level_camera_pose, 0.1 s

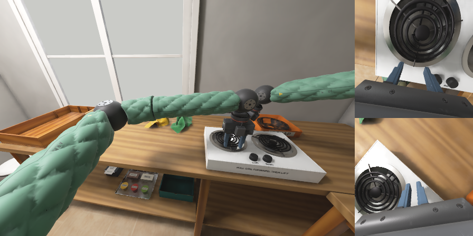R 351 353 587, -25 94 24, 69 0 72, 15. L 250 354 422, 1 100 0, 99 -1 -16, 52. Base. Camera 463, 0 46 89, 100 0 0
R588588397475594524569500572015 L563588355501600500599499484052 B500500500

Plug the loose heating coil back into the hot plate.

R591579396479595525572497569044 L559578356503600504599498484081
